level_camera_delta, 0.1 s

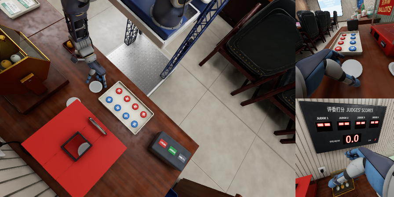R -240 242 460, 5 59 -81, -98 -12 -15, 81, tips 13 -10 103, 18 89 104, 3 90 105, -11 90 102. L -80 795 327, -12 76 -63, -98 0 19, 54, tips 13 6 104, 12 -85 105, 6 -37 62, -9 -34 55. Camera 1616, 22 92 31, 97 -23 0

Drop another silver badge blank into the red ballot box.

R500500500500500500500 L498511492500500500501t500500500i500500500m500500500r500500500
